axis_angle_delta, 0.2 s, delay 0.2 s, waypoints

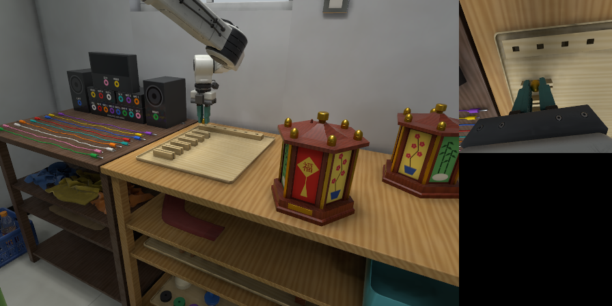R 849 92 71, 1 -1 -100, 12 -99 1, 18. Base. Camera -140 -536 415, 82 42 -39, 46 -89 3

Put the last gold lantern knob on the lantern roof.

position: -3.7 -8.3 3.9; rotation: 0.51 0.43 0.75 0.8; gripper: 1.0
base: 0.0 -0.1 0.1
